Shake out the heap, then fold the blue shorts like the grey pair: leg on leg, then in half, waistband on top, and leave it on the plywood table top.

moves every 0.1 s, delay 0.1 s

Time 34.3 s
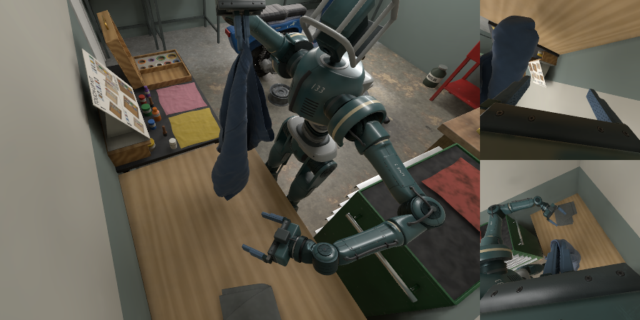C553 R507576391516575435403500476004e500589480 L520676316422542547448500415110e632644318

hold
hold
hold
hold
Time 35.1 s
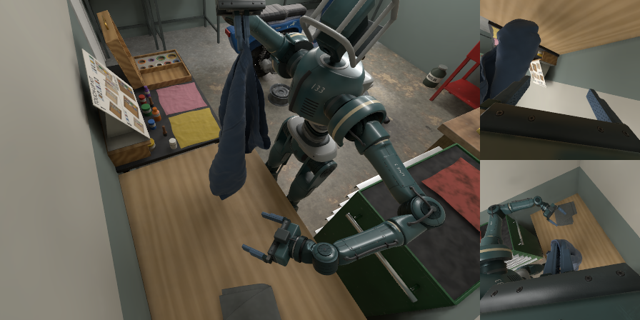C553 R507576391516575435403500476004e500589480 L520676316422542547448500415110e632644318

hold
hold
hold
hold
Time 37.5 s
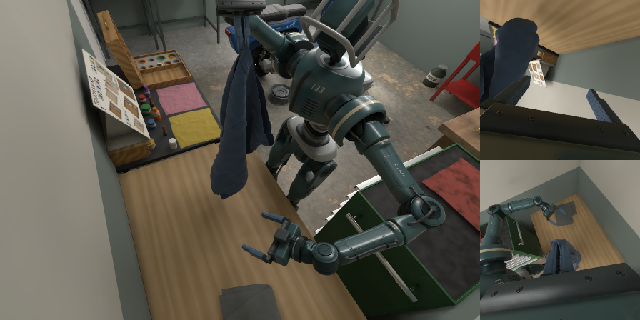C553 R507576391516575435403500476004e500589480 L520676316422542547448500415110e632644318

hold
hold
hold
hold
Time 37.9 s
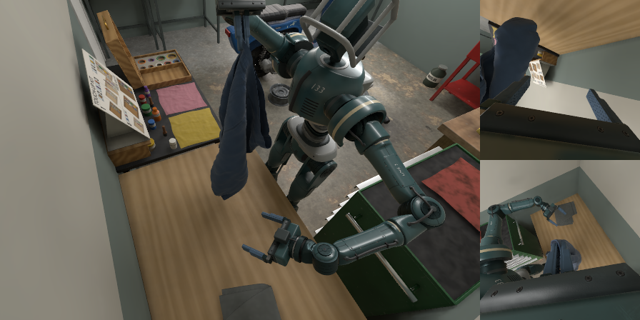C553 R507576391516575435403500476004e500589480 L520676316422542547448500415110e632644318

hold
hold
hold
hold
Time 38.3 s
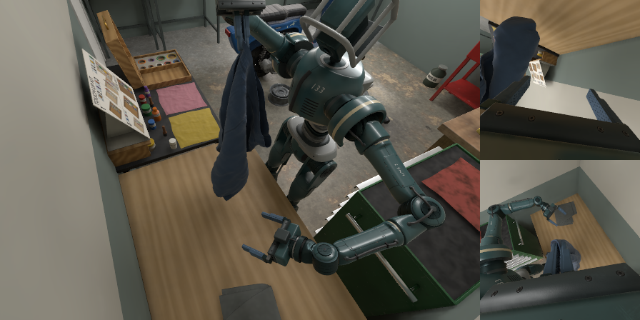C553 R507576391516575435403500476004e500589480 L520676316422542547448500415110e632644318

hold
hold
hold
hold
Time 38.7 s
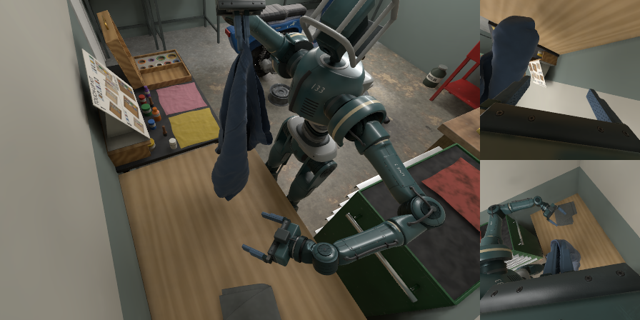C553 R507576391516575435403500476004e500589480 L520676316422542547448500415110e632644318

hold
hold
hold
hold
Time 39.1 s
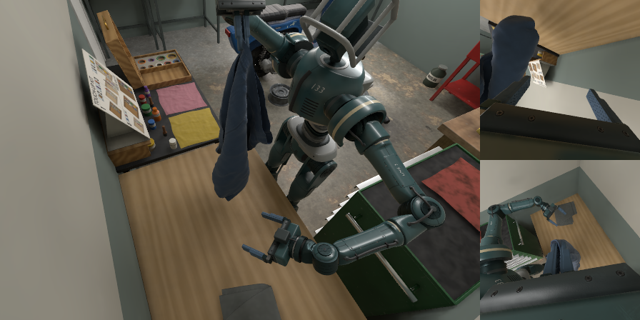C553 R507576391516575435403500476004e500589480 L520676316422542547448500415110e632644318

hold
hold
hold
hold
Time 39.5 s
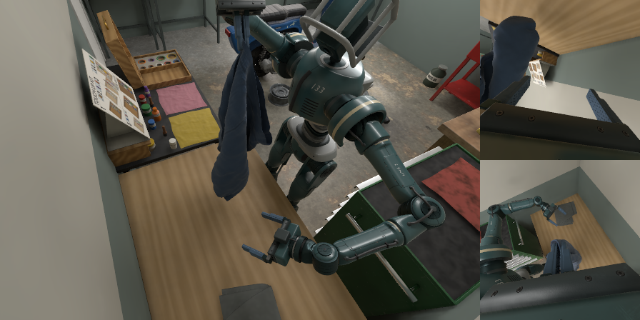C553 R507576391516575435403500476004e500589480 L520676316422542547448500415110e632644318

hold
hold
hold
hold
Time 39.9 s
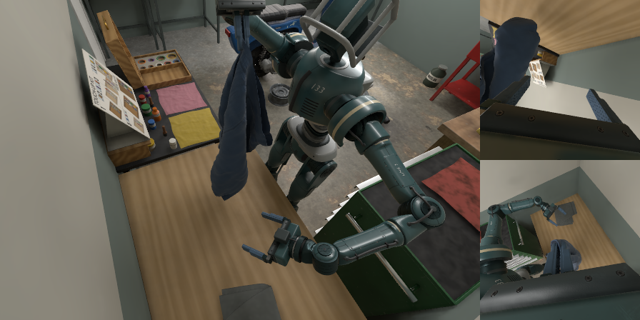C553 R507576391516575435403500476004e500589480 L520676316422542547448500415110e632644318

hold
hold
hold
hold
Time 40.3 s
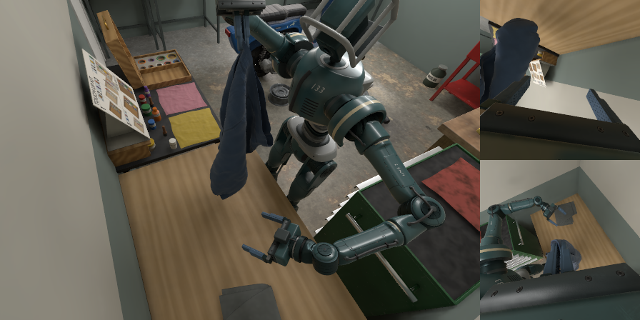C553 R507576391516575435403500476004e500589480 L520676316422542547448500415110e632644318

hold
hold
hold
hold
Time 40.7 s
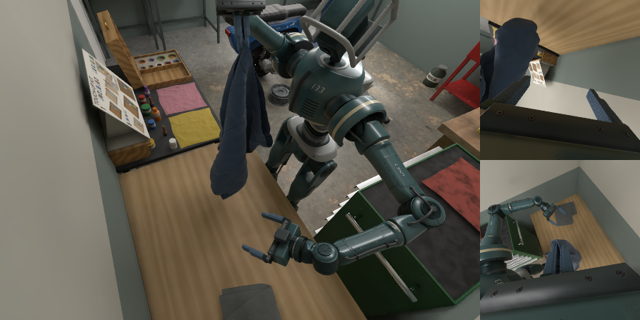C553 R507576391516575435403500476004e500589480 L520676316422542547448500415110e632644318

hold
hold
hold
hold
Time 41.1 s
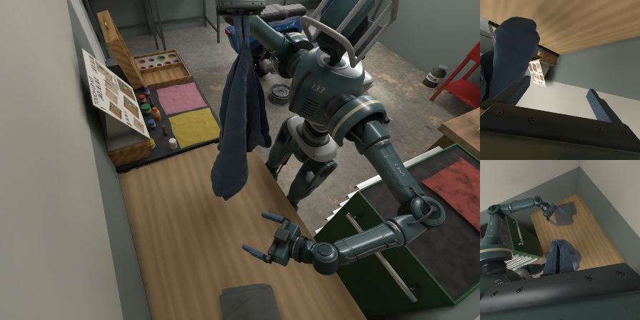C553 R507576391516575435403500476004e500589480 L520676316422542547448500415110e632644318

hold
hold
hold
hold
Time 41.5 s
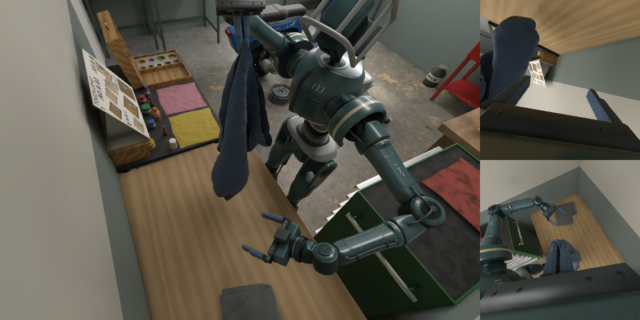C553 R507576391516575435403500476004e500589480 L520676316422542547448500415110e632644318

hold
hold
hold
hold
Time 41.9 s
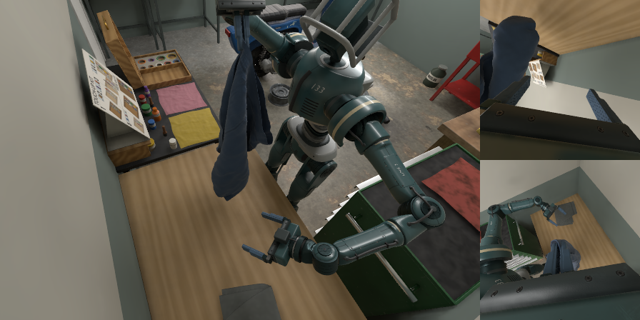C553 R507576391516575435403500476004e500589480 L520676316422542547448500415110e632644318

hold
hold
R500499500 L500499501500500500480
R499499500500501500500 L500498503500501500500
R497499501500502500500 L499496505
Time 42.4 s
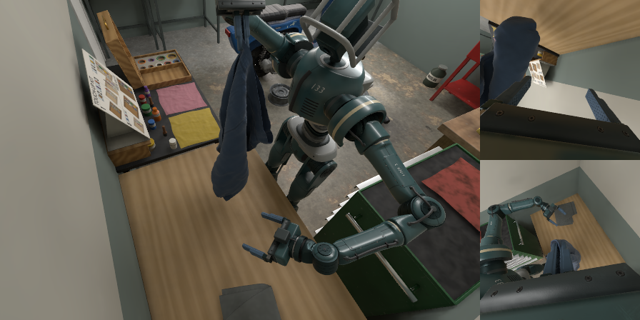C553 R507576391516575435403500476004e500589480 L520676316422542547448500415102e632644318

R495499502499503500500 L499495507501501500500
R493499503499504500500 L499493510501502501500
R491500503500505500500 L498491512501503501500
R490500503500506500500 L498490514500503501500
